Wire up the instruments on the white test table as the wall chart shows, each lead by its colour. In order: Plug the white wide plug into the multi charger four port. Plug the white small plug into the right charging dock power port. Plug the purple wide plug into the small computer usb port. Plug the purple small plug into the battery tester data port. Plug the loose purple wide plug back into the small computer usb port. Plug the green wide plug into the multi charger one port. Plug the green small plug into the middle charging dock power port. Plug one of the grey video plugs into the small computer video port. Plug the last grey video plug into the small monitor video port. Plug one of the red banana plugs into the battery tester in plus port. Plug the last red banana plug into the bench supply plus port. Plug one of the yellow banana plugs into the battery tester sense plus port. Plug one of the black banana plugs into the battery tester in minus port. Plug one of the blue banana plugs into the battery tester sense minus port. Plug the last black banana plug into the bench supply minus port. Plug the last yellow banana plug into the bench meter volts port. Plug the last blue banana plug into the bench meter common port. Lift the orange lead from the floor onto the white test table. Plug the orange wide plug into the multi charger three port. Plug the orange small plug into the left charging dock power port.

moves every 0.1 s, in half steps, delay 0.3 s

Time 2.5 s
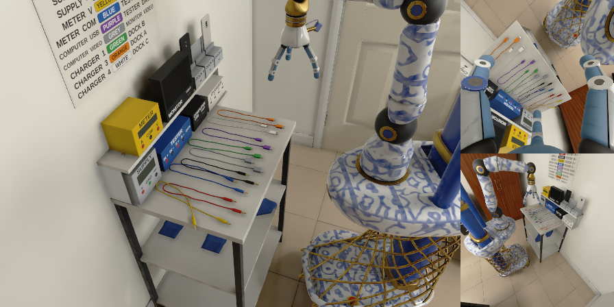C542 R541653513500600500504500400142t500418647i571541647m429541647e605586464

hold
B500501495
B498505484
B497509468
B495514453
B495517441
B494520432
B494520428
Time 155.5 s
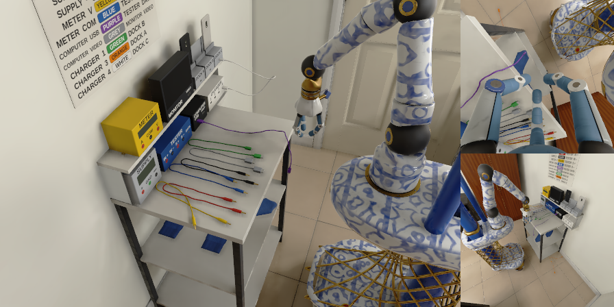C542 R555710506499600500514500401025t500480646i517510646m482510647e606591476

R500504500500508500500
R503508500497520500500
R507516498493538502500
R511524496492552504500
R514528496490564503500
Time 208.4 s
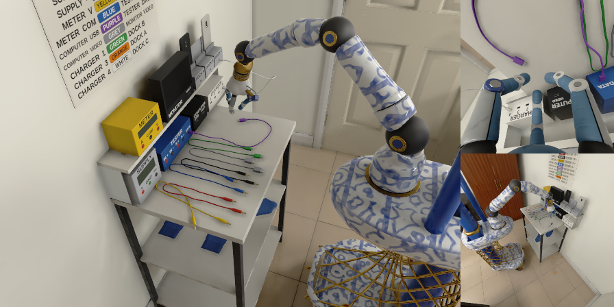C542 R493709544482598513403485483029t500478647i520511647m481511647e567617495

R498498506502474491500
R497496513501452483500
R496496515501440480500
R496496515499440482500
R496496515498440486500
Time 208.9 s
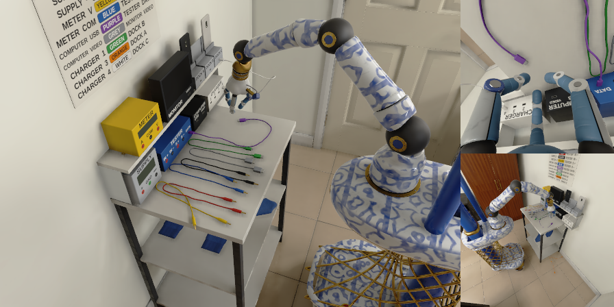C542 R493709545485598512405489470029t500478647i520511647m481511647e567618496

R495496516497442488500
R495496516497442488500
R493496515497444490500
R496496512497454495500
R498498509497464498500
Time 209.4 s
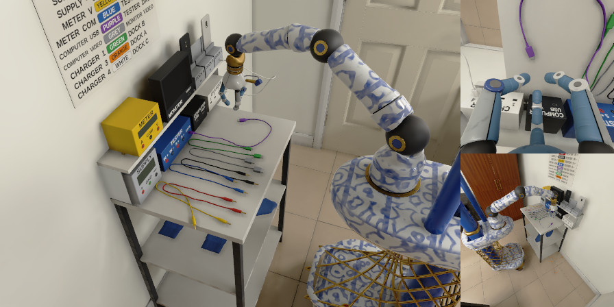C542 R492708549494600505434500425029t500478647i520511647m481511647e563629502

R498498506498476499500
R498500503498484499500
hold
hold
hold
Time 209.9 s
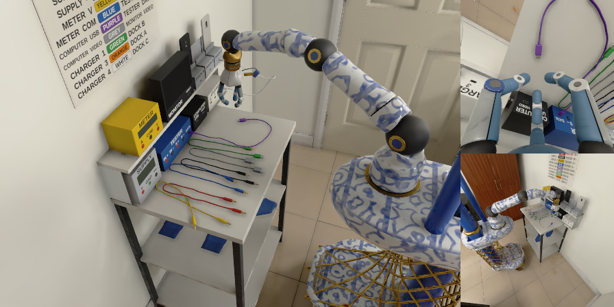C542 R491707551497600501462500408029t500478647i520511647m481511647e560637505

R510514500500502500500
R517532501498506499500
R523546500498508499500
R521556499500510497500
R520560501500510497500
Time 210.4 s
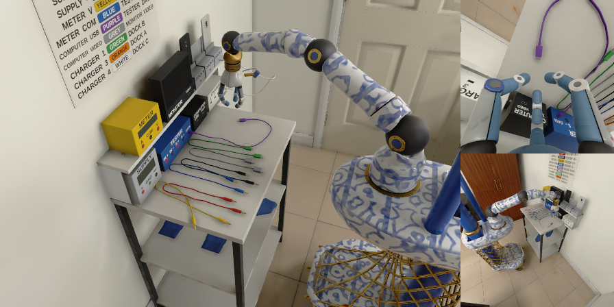C542 R492710551497600501464500407029t500478647i520511647m481511647e560638505

R514560501500508497500
R510552500
R504542498
R503528500
R500516500
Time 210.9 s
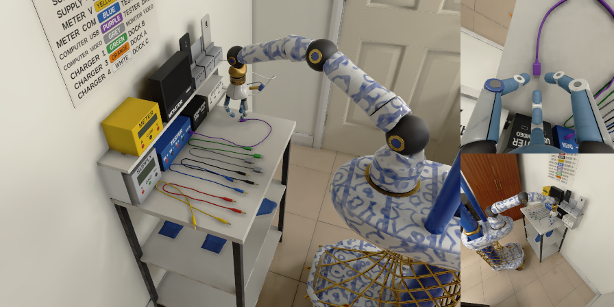C542 R497724552500600500457500410029t500478647i520511647m481511647e562639507

R500508500
hold
Ri499501500m500501500
hold
Rt500504500i497499500m503499500
R500502500t500506500i495498500m505498500
Rt500506500
Rt500506500i495498500m505497500
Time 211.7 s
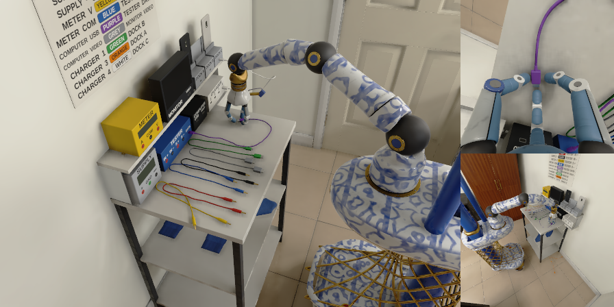C542 R497729552500600500457500410029t500478647i520511647m480511647e562641508

R500500500t500506500i495497500m505497500
Rt500501500i500499500m502498500
Rt500504497i495497497m504497497
Rt500507496i492495495m507496496
hold
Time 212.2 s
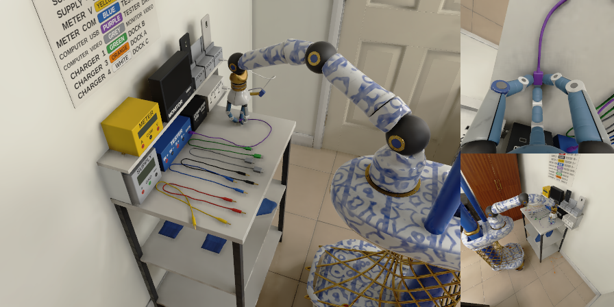C542 R497729552500600500457500410018t500484647i516510647m485509647e562641508

Rm504498498
Rt500505498i496495498m503499499
Ri495494497m504499498
Rt500506497
hold
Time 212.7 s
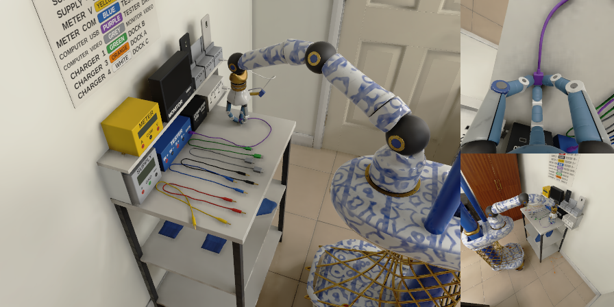C542 R497729552500600500457500410014t500486647i514509646m488507646e562641508

hold
R502492501
R505484507500502500500
R518474517500508500500
R530468526500516500500
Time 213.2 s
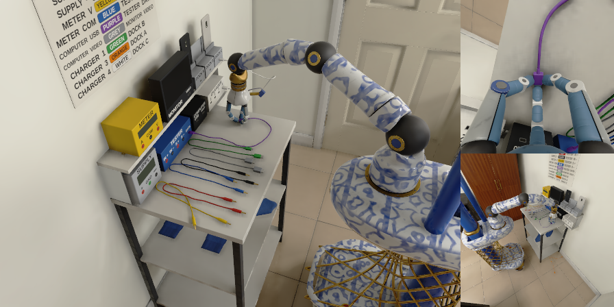C542 R497729552500600500457500410014t500486646i515509646m488507646e562641508

R538472530500534500500
R540480527500552500500
R538484523500562500500i494493497m503498499
R542488521500564500500
R545490518500564500500
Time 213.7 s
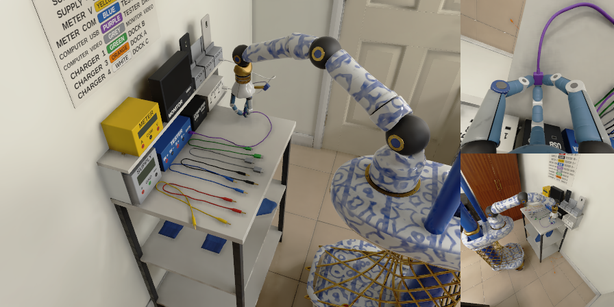C542 R503724556500600500445500416014t500486646i515509646m489507646e565637509

R546492513497562500500
R547494512500564500500
R548496510500564500500
R547496505500562500500
R549496503500562500500i493493496m501499499
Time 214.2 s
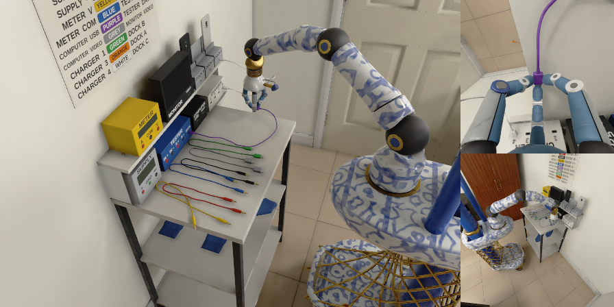C542 R514721561500600500409500459014t500486646i515509647m489507646e570631509

R548500500500564500500
R548500497498564499500
R548500495498564499500
R547502492500562500500
R547502489500562500500
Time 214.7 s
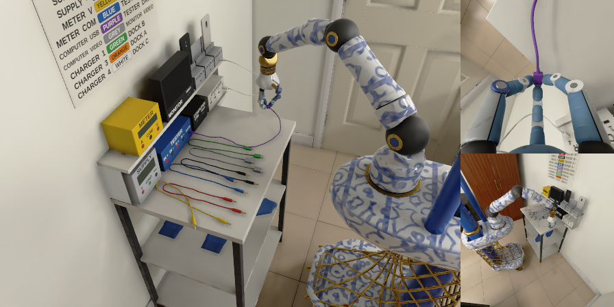C542 R526720563500600501401500516014t500486646i515509647m489507646e575623507

R547502486500564500500
R545504482500564500500
R543504481500562500500
R542504480500562500500
R541506477500564500500
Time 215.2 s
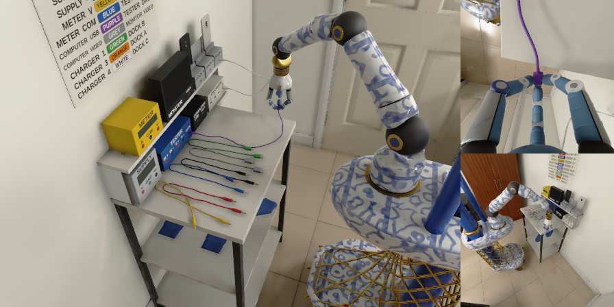C542 R537721561500600500423500564014t500486646i515509647m489507646e578616503

R540506473500564500500
R536506470500562500500
R536508467498562499500
R535508466498564499500
R531508464500564500500
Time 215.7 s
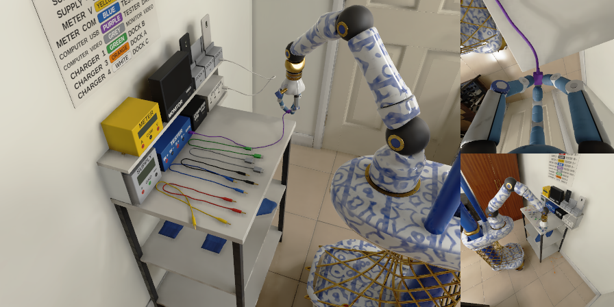C542 R550722555500600501476499597014t500486646i515509647m489507646e579610497

R527508463500562500500
R526508462500562500500
R524510460500564500500
R521510458500564500500
R516510454500560500500
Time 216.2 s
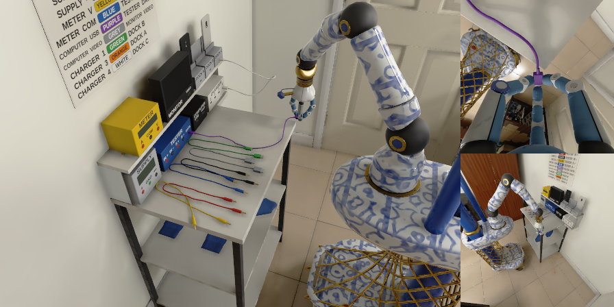C542 R558725546500600500533500594014t500486646i515509647m489507646e579606490

R509510451500542500500
R506512448500522500500
R502512458498510499500
R498508473498502499500
R497504488
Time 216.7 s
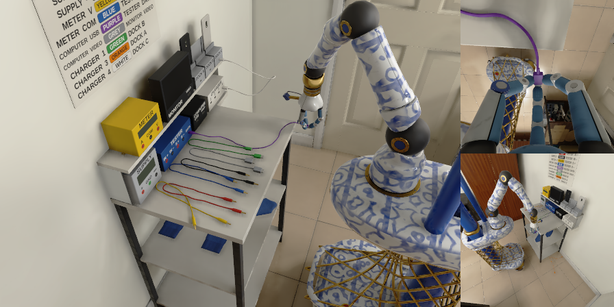C542 R563728534500600501576500565014t500486646i515509647m489507646e577603483

hold
hold
hold
R500498500t500503499i496496498m500499500
R500496500t500499500i499500500m501500500
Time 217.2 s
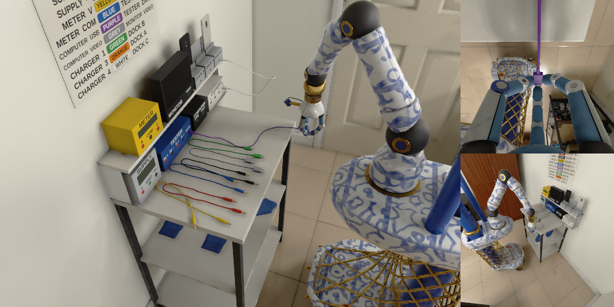C542 R563729528500600500579500562014t500486646i515509647m489507646e577602481

R500494500i501500500m499501500
R500492500t500499500i502501500m498501500
R500486500t500498500i502501500m497502500
R500478500t500497500i503501500m497502500
R500470500t500494500i504502500m495503501
R500466500i503501500m495502501
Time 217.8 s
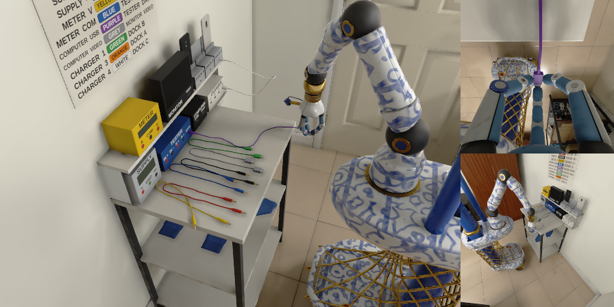C542 R563729528501600500578500562016t500484647i516510647m488508646e577601480

R500464500i501500500
R500468500
R500480500
Rm499501500
hold
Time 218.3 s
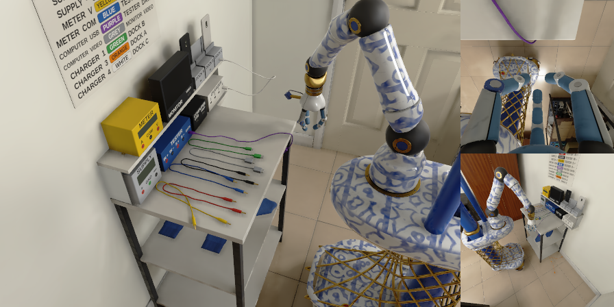C542 R563721528500600500578500562028t500478647i520512647m482511647e581598476

R500500500
hold
hold
hold
hold
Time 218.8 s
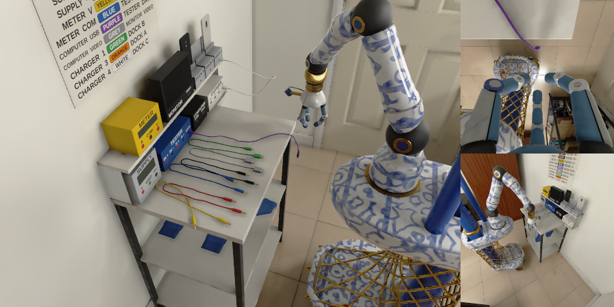C542 R563718528501600500578499562029t500478647i520511647m481512647e582597475

hold
hold
hold
hold
hold
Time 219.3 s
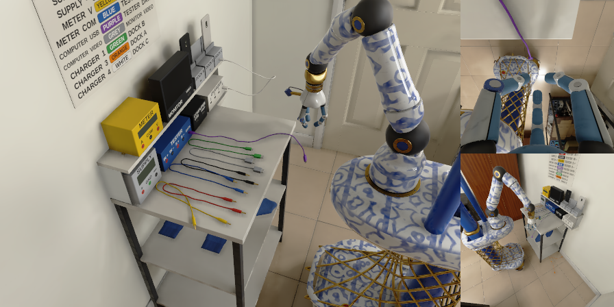C542 R563718528501600500578499562029t500478647i520511647m481512647e582597475

hold
hold
hold
hold
hold
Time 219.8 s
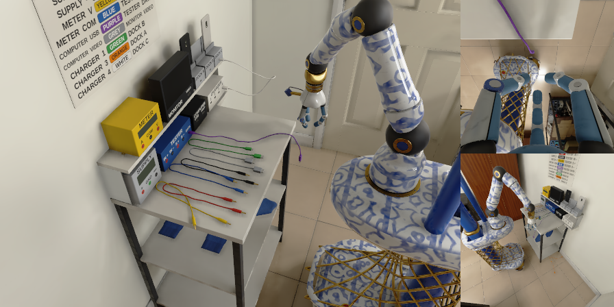C542 R563718528501600500578499562029t500478647i520511647m481512647e582597475

hold
hold
hold
hold
hold
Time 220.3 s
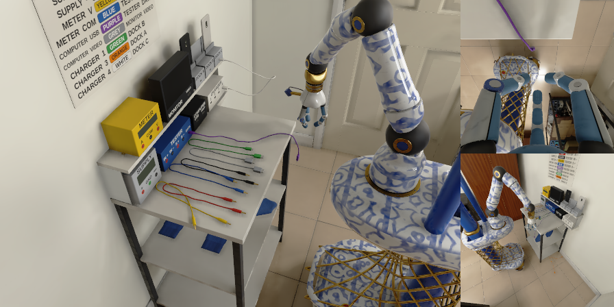C542 R563718528501600500578499562029t500478647i520511647m481512647e582597475

hold
hold
hold
hold
hold
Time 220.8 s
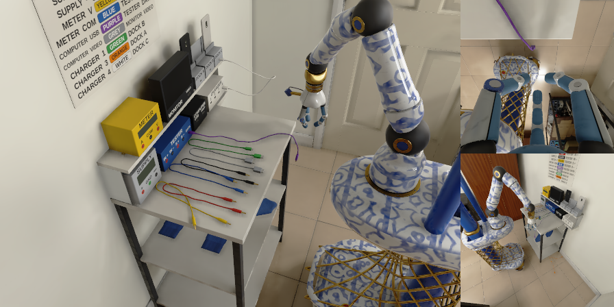C542 R563718528501600500578499562029t500478647i520511647m481512647e582597475

hold
R503504500502494501500
R508510499502484501500
R517518495501470498500
R522526495502456497500
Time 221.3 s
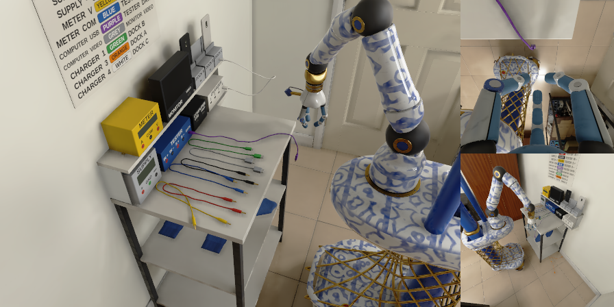C542 R563718528501600500578499562029t500478647i520511647m481512647e582597475

R528532494502448497500
R529534492504442498500
R529534490503440500500
R527532491501440498500
R525532492501440498500
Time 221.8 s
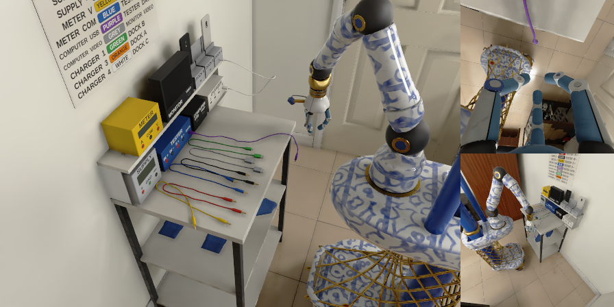C542 R567723527501600502560498580029t500478647i520511647m481512647e583597478

R523530490503438500500
R519530489502436501500
R516532490503434502500
R507534491505432504500
R499532494505430507500
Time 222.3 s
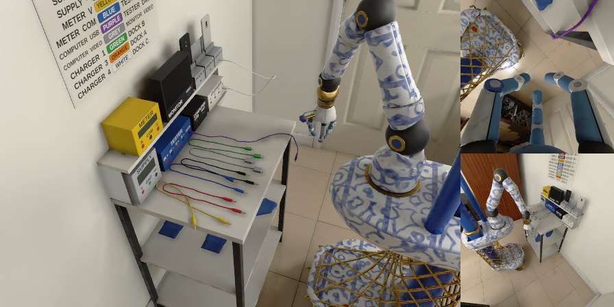C542 R574733525500600505504495600029t500478647i520511647m481512647e587599485

R487534497505430509500
R476534501509432515500
R462534506514434521500
R453532508516438528500
R451526510516450531500
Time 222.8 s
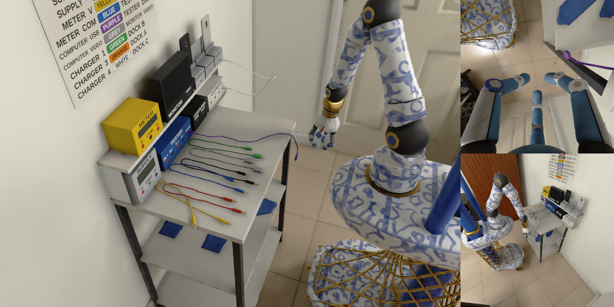C542 R575741523492599507445490583029t500478647i520511647m481512647e595603495

R457518509515464530500
R469512506513478523500
R481508505508488516500
hold
hold
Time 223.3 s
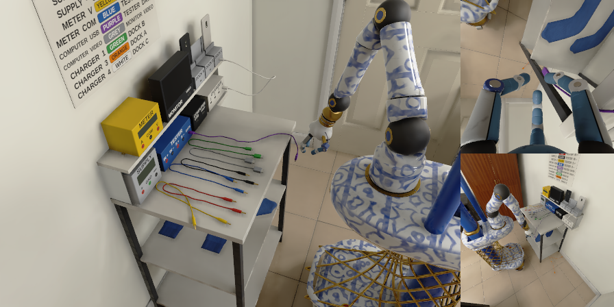C542 R563749525466594510418466545029t500478647i520511647m481512647e610613511

hold
R496512502505502507500
R492524504507502513500
R486534504509502517500
R485536506511502519500e509558537
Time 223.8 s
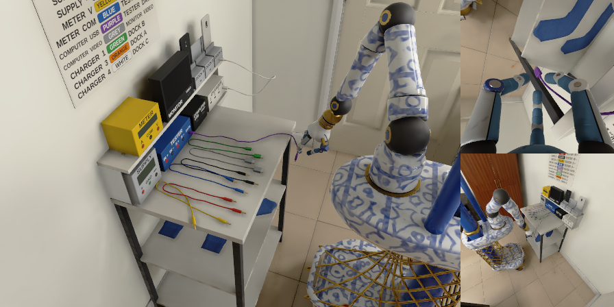C542 R561750526459591511418458539029t500478647i520511647m481512647e614617514

R483534505508500512500e496550530
R486528504e488536521
R489520504e487522513
R493512502e489512507
Re496506502
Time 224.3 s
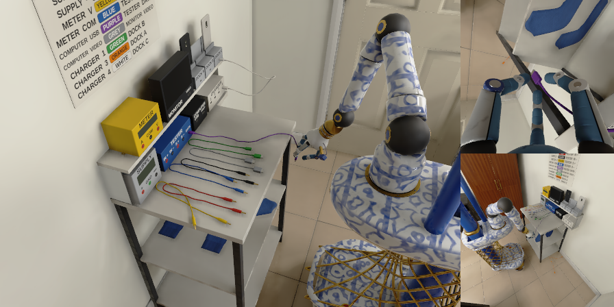C542 R557758528448584518425445537029t500478647i520511647m481512647e616629522

hold
R500500500
hold
Rt500503500i497498500m502498500
R500500500500502500500t500506500i495497500m504497500
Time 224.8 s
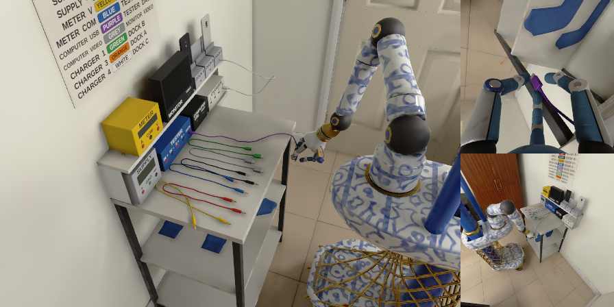C542 R555761528448583518425445536029t500478647i520511647m481512647e615632524

R500502500i495497500m504497500
R500502500498502499500t500506500i494497500m505497500
Rt500506500i494497500m505497500
Rt500506500i497498499m502499500
Rt500506500i499500499m500500499
Rt500506500
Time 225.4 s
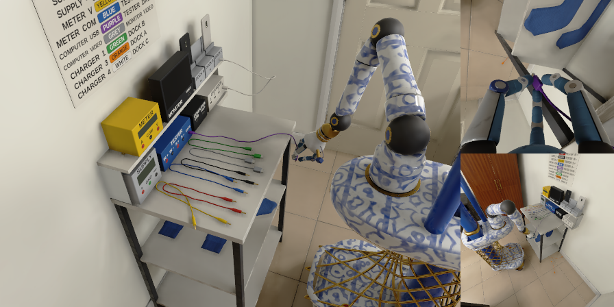C542 R555761528449584519425446538018t500484647i515508647m484509647e614632524

Rt500503498i493496497m507497497
Rt500503497i488493495m512494496
Ri489494495m511495496
Rt500503498i490497496
Rm510498496
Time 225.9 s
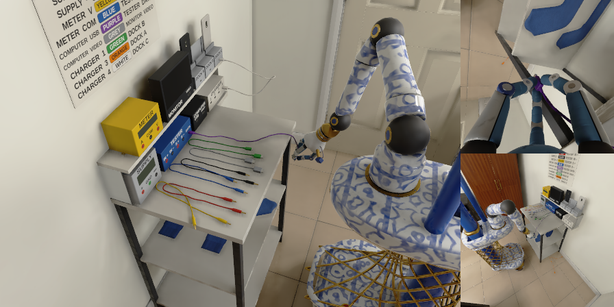C542 R555761528449584518425446538011t500492647i514508647m485508647e614632524

Ri490499496
hold
hold
R500490500t500504498i487497494m512496494
R503478500t500509495i481493490m519493490
R504460498t500513493i476491486m523490486
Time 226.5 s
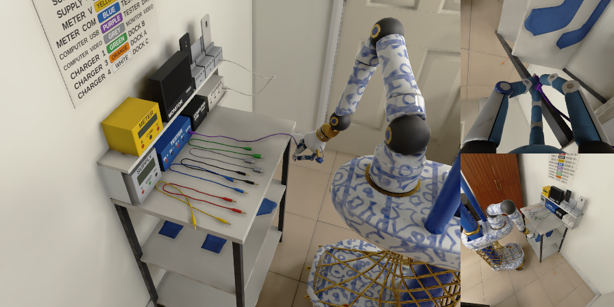C542 R555761528449584518425446538010t500491646i513506647m486507647e614632524

R504444498i476491485m524490486
R504434498
R507434501504496498500m524491486
R521440506518480487500i476492485
R532444515534464473500t500510494
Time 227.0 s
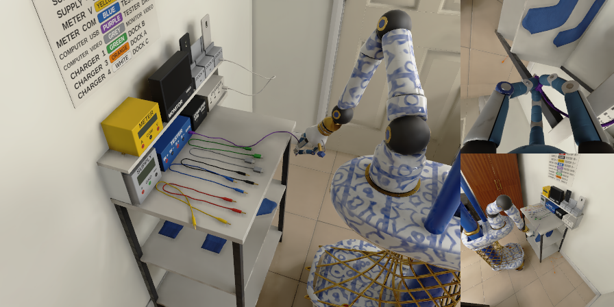C542 R556752528449584519425446538007t500493645i512505647m486506647e616624519

R533440532548458469500
R529430546554456471500
R513424554556456475500
R494422556557456479500i476493486m524492486
R472426554556452481500
